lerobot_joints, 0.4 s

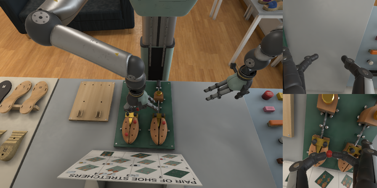R joints 82 25 -109 106 -71 -13 61, 435 -95 87, 0 0 -100, -33 95 0, 11, tips 0 -17 129, 23 87 141, 0 12 130, -23 86 141. L joints 101 66 -125 127 -67 -11 58, 374 325 137, 0 0 -100, -2 100 0, 62, tips 0 41 145, 23 -102 129, 0 -39 146, -23 -102 129. Torso joints 902. Base. Camera 814 -42 775, -57 -5 -82, -5 100 -2
{"right_j1.pos": 81.9, "right_j2.pos": 25.2, "right_j3.pos": -108.6, "right_j4.pos": 106.1, "right_j5.pos": -70.8, "right_j6.pos": -13.1, "right_j7.pos": 60.8, "right_grip.pos": 9, "right_thumb_x.pos": 0.0, "right_thumb_y.pos": -16.9, "right_thumb_z.pos": 128.7, "right_index_x.pos": 23.0, "right_index_y.pos": 86.9, "right_index_z.pos": 141.1, "right_middle_x.pos": 0.0, "right_middle_y.pos": 12.2, "right_middle_z.pos": 130.4, "right_ring_x.pos": -23.0, "right_ring_y.pos": 86.3, "right_ring_z.pos": 141.5, "left_j1.pos": 100.6, "left_j2.pos": 66.3, "left_j3.pos": -125.1, "left_j4.pos": 126.6, "left_j5.pos": -66.6, "left_j6.pos": -11.3, "left_j7.pos": 57.7, "left_grip.pos": 49, "left_thumb_x.pos": 0.0, "left_thumb_y.pos": 40.6, "left_thumb_z.pos": 144.9, "left_index_x.pos": 23.0, "left_index_y.pos": -102.3, "left_index_z.pos": 129.5, "left_middle_x.pos": 0.0, "left_middle_y.pos": -39.0, "left_middle_z.pos": 146.5, "left_ring_x.pos": -23.0, "left_ring_y.pos": -102.2, "left_ring_z.pos": 129.5, "t1.pos": 901.9, "forward.pos": 0.0, "left.pos": 0.0, "turn_left.pos": 0.0}

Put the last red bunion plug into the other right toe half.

{"right_j1.pos": 80.8, "right_j2.pos": 10.4, "right_j3.pos": -105.2, "right_j4.pos": 80.7, "right_j5.pos": -71.9, "right_j6.pos": -6.7, "right_j7.pos": 67.5, "right_grip.pos": 0, "right_thumb_x.pos": 0.0, "right_thumb_y.pos": -13.6, "right_thumb_z.pos": 127.4, "right_index_x.pos": 23.0, "right_index_y.pos": 87.0, "right_index_z.pos": 141.1, "right_middle_x.pos": 0.0, "right_middle_y.pos": 7.0, "right_middle_z.pos": 128.1, "right_ring_x.pos": -23.0, "right_ring_y.pos": 86.6, "right_ring_z.pos": 141.3, "left_j1.pos": 100.6, "left_j2.pos": 66.4, "left_j3.pos": -125.1, "left_j4.pos": 126.7, "left_j5.pos": -66.6, "left_j6.pos": -11.3, "left_j7.pos": 57.7, "left_grip.pos": 50, "left_thumb_x.pos": 0.0, "left_thumb_y.pos": 41.0, "left_thumb_z.pos": 144.9, "left_index_x.pos": 23.0, "left_index_y.pos": -102.5, "left_index_z.pos": 129.4, "left_middle_x.pos": 0.0, "left_middle_y.pos": -39.2, "left_middle_z.pos": 146.5, "left_ring_x.pos": -23.0, "left_ring_y.pos": -101.8, "left_ring_z.pos": 129.9, "t1.pos": 901.6, "forward.pos": -0.1, "left.pos": 0.0, "turn_left.pos": 0.0}
